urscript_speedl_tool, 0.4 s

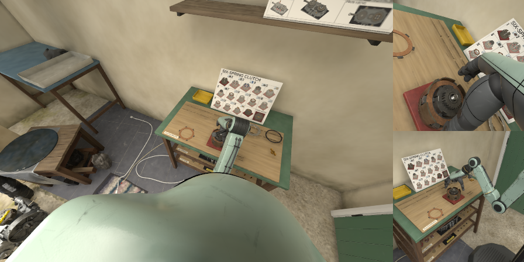R 157 650 456, 6 100 2, -11 -2 99, 115, tips 19 -14 147, 31 128 148, 8 124 150, -13 50 74. Base. Camera 767, 0 81 59, 100 0 0

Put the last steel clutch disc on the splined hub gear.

speedl(in_tool([0.000, 0.000, 0.000, 0.00, 0.00, 0.00]), a=5)
rq_move(6)
set_thumb([0.000, 0.000, 0.000])
set_index([-0.010, -0.003, -0.001])
set_middle([-0.003, -0.051, -0.009])
set_ring([0.000, -0.003, 0.007])
set_base([0.000, 0.000, 0.000])
